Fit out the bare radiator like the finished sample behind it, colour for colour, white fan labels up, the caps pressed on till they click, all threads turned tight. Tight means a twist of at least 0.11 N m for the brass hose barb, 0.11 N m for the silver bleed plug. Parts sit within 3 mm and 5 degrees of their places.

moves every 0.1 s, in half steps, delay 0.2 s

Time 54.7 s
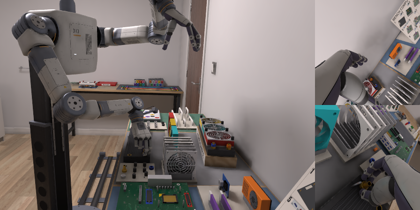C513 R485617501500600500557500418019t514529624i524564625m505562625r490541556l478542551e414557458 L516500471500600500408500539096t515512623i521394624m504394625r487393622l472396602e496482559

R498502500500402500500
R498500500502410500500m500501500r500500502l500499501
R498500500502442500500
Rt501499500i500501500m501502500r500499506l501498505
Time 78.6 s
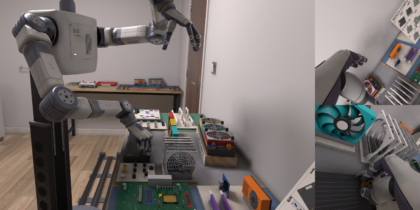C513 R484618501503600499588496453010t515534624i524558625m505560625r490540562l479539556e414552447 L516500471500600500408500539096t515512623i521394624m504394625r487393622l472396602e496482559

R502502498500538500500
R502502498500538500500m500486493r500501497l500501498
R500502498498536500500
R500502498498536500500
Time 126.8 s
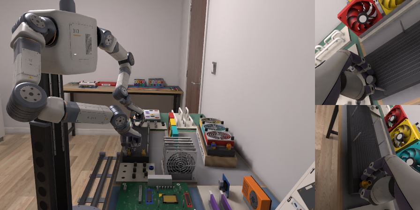C513 R466617501500600500549500587015t515531624i524561626m506561626r490540566l479539559e396546429 L469617599500600501400500492016t515469625i523438626m506440626r490460566l479461559e443521665

Ri499494497l501500497 Lt501489497i499503498m500505498r500500499l500500499
Rr500500497 Lt502483495i499506498m499508497r500500497l500500497
R500500502500520500500t501513496i499493498m499493497r500500497l501501497e474518511 L500500500500520500500t502483495i499507498
R498500502500558500500r500500497e437546531 L502500500498556500500i499507498r500500497l501500497
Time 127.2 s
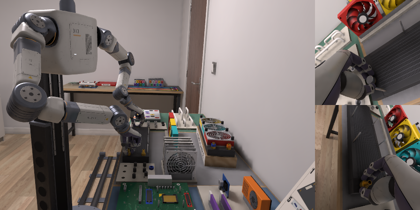C513 R466617501500600500549500587012t516533624i524561625m506561625r490540563l479539557e396546429 L469617599500600501400500492014t515468624i523439625m507440625r490460565l479461559e443521665

R498500502500588500500t501515495i498492498r500500497l500500498 L502500502498584500500m500507497r500500497
R500500502500600500500t502517495m500492497r500500497l500500498 L502500502500594500500t501483494i499507497m500507497l500499498
R500500502500606500500t503519493i498491497m500490496l500500498 L502500500500600500500t501481493i498509497m500508496r500500497l500500498
R500500500498610498500r500501498l500501498 L502500500500604500500t501479492i498510496m500509496l500500498
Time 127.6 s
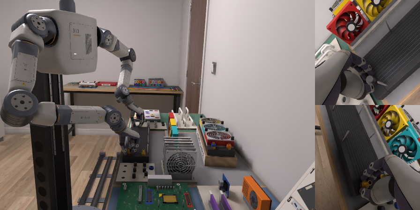C513 R466617501500600500582500557012t514533624i524560625m506560625r490540560l479540554e380558439 L469617599500600500407500536012t516467624i524440625m506441625r491460561l479460555e448509668

R500502500498612498500 L502498500498606500500r499499497l500499498
R500502500498612500500r500501499l500501499e472548651 L502498500498606500500l500499498
R500500500498602500500e500530630 L502500500500606500500
R500500500498562500500i498490496r499501499l500501499 L502500500500606500500t500480493r500499499l500499499
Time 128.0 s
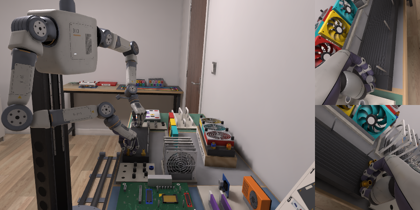C513 R466617501500600501598500480011t515534624i524560625m506560625r490541558l479541552e369571468 L469617599500600500458500591011t516467624i524439625m506441625r490459558l479459553e451502668

R498500498498524500500 L502498500500596502500
R498500498 L500498500500558502500
Rm500491496r500502499 Lt499481493i498512496m500510495r500499499
hold
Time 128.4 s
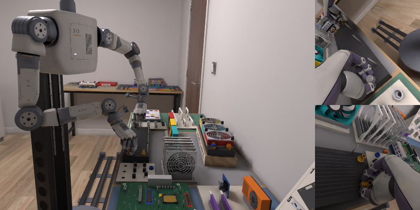C513 R466617501500600500584500445011t516534624i524560625m506560625r490541557l478542551e370573479 L469617599500600500528500596011t516466624i524439625m506441625r490458557l478458551e452507666

hold
R500500500500494500500t501513496i499493498m500494498 L500498500500496500500t500487496i499508498m499508497
R500500500500484500500t500504499i500498499m500498499 L500498500500486500500t500496499i500502499m500503499
R500500498500450500500t500499500i500501500m500501500r500499500 L500500500500452500500t500501500i500499500m500499500
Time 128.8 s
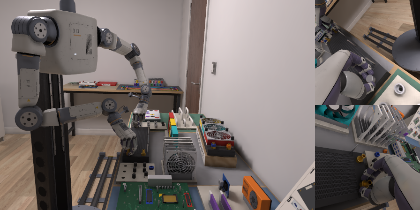C513 R466617501500600500584500445011t516534624i524560625m506560625r490543556l478542551e370573478 L469617599500600500531500595011t515466624i524439625m507440625r490458556l478458551e452507666

R500502500500414500500t500497500i500503500m500503500e505474380 L500500500500420500500t500503500i499496500m500497500
R500500500500396502500t499497500i500503500m500503500 L498500498500404500500t500504500i499496500m500496500
R500500498502392502500 L500500498500400500500i500497500
R502500500502390500500t500499500m500501500 L500500500500400500500i500499500m500497500r500501502l500501501e498500500
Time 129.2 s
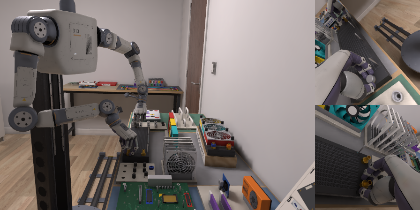C513 R466618501500600499599500487017t516531624i524563625m506563625r490542556l478542551e371568457 L469617599500600500491500600017t515469624i524436625m506437626r490458556l478458551e451503668

R500498500502392500500t500499500i500501500m500502500r500499502l500499502 L500500500502402500500t500501500l500500503
R500498500502400502500 L502500498502408498500t500501500r500501506l500501504
R502500498502406502500r500500503l500499503 L496502500500412500500r500501505
R504500498502434500500r500500504l500500503 L498500500500412500500r500501504
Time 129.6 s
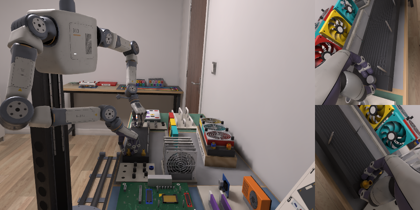C513 R466618501500600499579501561020t516529624i524565625m506565625r490541557l478541552e387553434 L469617599500600500427500568023t515471624i524434625m506434626r490459558l478459553e450505668

R502504498502470500500t499499500i500501500r500499503l501500503 L498500500500406500500r500501503l500500502
R498506502r500500502l500500503 L498500500502432500500r500500502
Rr500500502 L496500498502470500500r500500502
Rr500500502l500500502 L500500498r500500502l501502503
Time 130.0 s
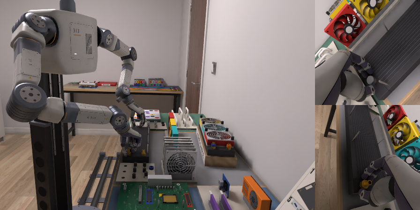C513 R467618501500600500551500586021t515529624i524564625m506565625r490541561l478541555e395547430 L469617599499600499400500510023t515472624i524434625m506434626r490460564l478459556e446517666

Ri500502501r500500502
R498504500t500501501i500501501m500499501r500499503l501499502 Lt500498500i500503500m500503499l501501502
R498502500t500504501i500497501m500496501 Lt500496500i500505500m500506499
R498498500t500505500 Lt500496500i500505500
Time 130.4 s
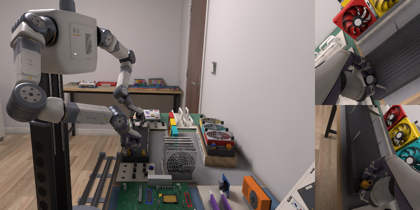C513 R467618501500600500551500586021t515528624i524564625m506565625r490541564l478540558e395547430 L469617599500600500400500503023t515472624i524434625m506434626r490460566l479461559e445518666

Rt500506500i500495500m500494500 Lt500496500i500505500m500504500
Rt500501500i500494500m500497500 Lt500501500i500501500m500504501
R500500500t501503499i500498499m500498499 Lt500499499i500502499m499500500
Rt501511496i499495498m500495497r500501499l500500499 Lt501490497i499505498m500503498r500500499l500500499
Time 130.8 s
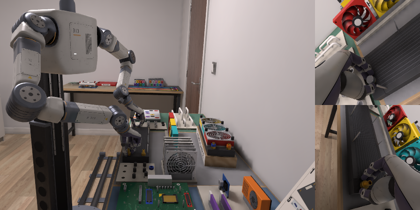C513 R466617501500600500551500586015t515532625i524561626m506561626r490540566l479539559e395547429 L469617599500600500400500503015t515469625i524439626m506440625r490460566l479461560e445518666

Rt502520493i498492496m499491495r500500497l500500497 Lt502483495i499509498m500506497r500500497l500500497
Rt502522492i498490496m499489495l501500497 Ll501500497
R500498500500526500500r500500497e465528516 L500500500500526500500i498508497r500500497
R500498502500566500500r500500497l501501498 L502500500500560500500t501484495i498508497m499506497r500500497l501499497
R500500502500592500500l500500498e412568560 L502500500500584500500i498508497r500500497
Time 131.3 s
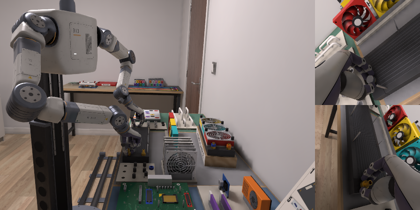C513 R466618501500600500552500585011t515534624i524560625m506560625r490540563l479539556e392549431 L469617599500600500400500506012t515468624i524440626m506441625r490460563l479461557e446516666

R500500502500602498500r500500497l500500498 L502500500498594500500t502482494i498509497m500506497r500500497l500500498
R500498500500610498500l500500498 L502500500498600500500t502479493i498510497m500507497r500500497l500500498
R500500500500612498500r500501497l500501498 L502500500500602500500i498511496l500500498
R500500500498612500500 L502500500500600500500r500499498l500499498
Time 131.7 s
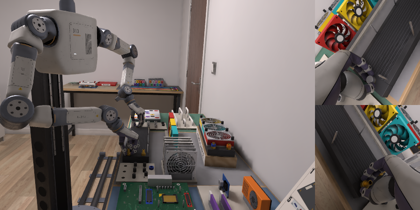C513 R466618501500600500594500534011t514534624i524560625m506561625r490540560l479540554e374564448 L469617599500600500422500563012t515468624i524440625m506442624r491460560l479460554e450504668

R500500500498612500500e486540647 L502500500498598500500m500508496
R500500498498590500500t503520493i498490497r499501499l500501499 L502500500500598500500e502516496
R500498498498548500500 L502500500500600500500r499499499l500499499
R498498498498514500500 L502500500500580500500
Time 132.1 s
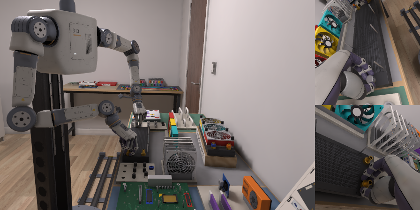C513 R466618501500600501590500456011t514534624i524560625m506560625r490541557l478541552e369573476 L469617599500600500485500599011t515467624i524439626m506441625r491459558l479459552e451503668

Ri498489496r500501499 L500500500500544500500
L500500500t501482493i498513495r500499499
hold
hold
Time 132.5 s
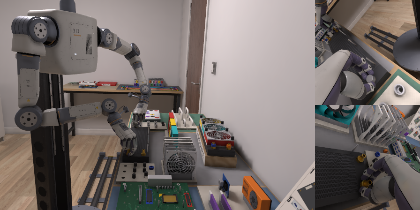C513 R466618501500600500584500445011t516534624i524560625m506560625r490542556l478542551e369573479 L469617599500600500531500595011t515466624i524439626m506440625r490459557l478459551e452508666

R500500498500496500500t500511497i499494498m500495498 L500500500500494500500t500490497i498507498m500506498
R500500498500484500500t500501500i500499500m500499500 L500500500500484500500t500499500i500501500m500501500
R500500498500448500500t500498500i500502500m500502500e499488428 L500500500500452500500t500502500i500498500m500498500
R500500500500412500500t499496500i500504500m500504500 L500500500500420500500t501504500i500496500m500496500
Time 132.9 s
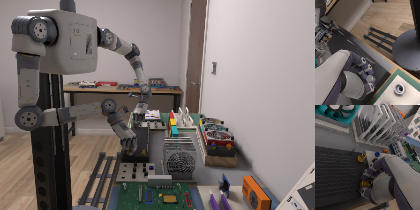C513 R466618501500600500585500447012t516533624i525561625m506560625r490542556l478542551e369573477 L469617599500600500529500596012t515466624i524439626m506440625r490458556l478459551e452507667

R500500500500396500500i500504500m500505500 L500500498500406500500t501504500i499496500
R500500500500394500500t499497500i500503500m500503500e542444356 L500500498500404500500m500498500
R500500502500392502500 L500500498500400500500r500501502l500501501
R500500500502392502500 L500500500500400500500m500499500r500501504l500501503
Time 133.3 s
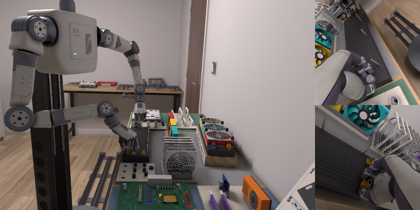C513 R466618501500600499600500505020t516530624i525565626m506565625r490542556l478542551e373565451 L469617599500600500474500596020t515471624i524434626m506436625r490458556l478459551e451502668

R500500500502394502500 L498502500500404500500m500499500l500502506e490532498
R500500496502400500500 L498502500500410500500t500501500r500501506
R500500496504428500500 L500500498502410500500
R502498498504468500500 L498500498502406500500r500500504l501500502
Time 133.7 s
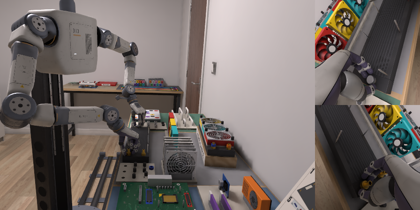C513 R466618501500600499568501573022t516528624i524566625m506565625r490542556l478542551e392549431 L469617599500600500417500555022t515471624i524434626m506435625r490459560l478461555e448508668

R498498500502490500500r500500501l500500501 L498498500500428498500r500500502
R498498500500498500500r500498502l500499502 L498498500500468498500r500500502l501500502
R500500500i499500500m500501500r500498506l500499503
Rr500499505l501498505 L502502498l500500501
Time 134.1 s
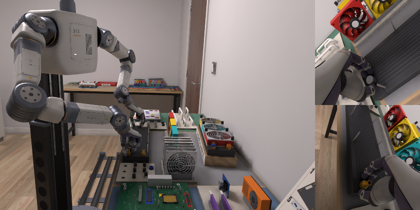C513 R466617500501600500550500587022t516528624i525566626m506565625r490542557l478542552e395546429 L469617599500600500400500502023t515472624i524434626m506435625r490460565l479461558e444518666

hold
Rr500500502l500500503
Rt499505500i500495500m501495500r500500504l500500503 Lt500496500i500507499m500505500
hold
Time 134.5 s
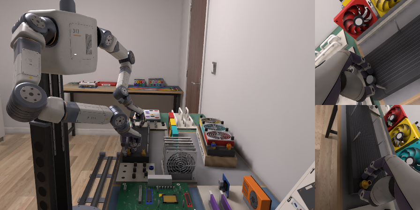C513 R467617501500600500550500587023t516528624i524566626m506566625r490540562l479539557e396546429 L469617599500600500400500501023t515472624i524434626m506435625r490460566l479461559e444519666

Rt500505500i500494500m500495500 Lt500496500i500506500m500505500
Rt500500499i500494500 Lt500501500i499500500m500505500
Rt501506498i500497499m500497499 Lm500505500
Rt501514495i499494497m500494497r500500497l501500498 Lt500496499i499504499m500502499
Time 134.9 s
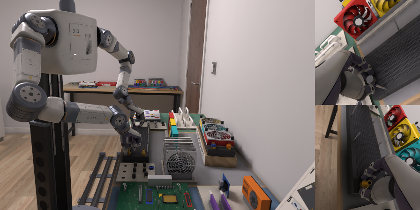C513 R466617501500600500550500587015t515532625i524561626m506562626r490540566l478539560e396546429 L469617599500600500400500502015t515470624i524439626m506440626r490460566l479461559e444519666

Rt502517495m500494497 Lt501487497i499508498m500504497r500500498l500500498
Ri498494497r500500497l501500497 Lt501483495i499509497m500506496r500500497l501500497
R500500500500508500500t501515496i498493498m499494497r500500497e486510507 L500500500500508500500r500500497
R498500502500542500500m499493497r500500497l501500498e449540526 L500500500500538500500i499509497r500500497l501499497
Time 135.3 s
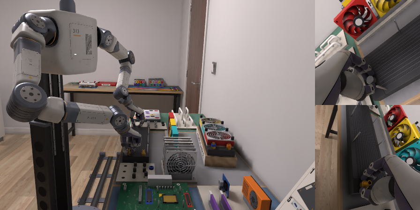C513 R466618500500600500550500587012t515533624i524561625m506561625r490540563l479539558e395546429 L469617599500600500400500502013t515469624i523440626m506441625r490460565l479461558e444519666

R498500502500578500500t501515495i499492498r500500497l500500498 L500500500500570500500t501486496r500500497
R498500502500596500500t502517494i499491497m500492497r500500497l500500498 L500498500500588500500r500500497l500500498
R500502502500602500500t504519493i498490496m500491496l500500498 L500500500500594500500t501485495r500500497l500500498
R500502502500608500500t504520493m500490496r500501498l500501498 L500500500500598502500t502483494i498509497m499507497l500500498
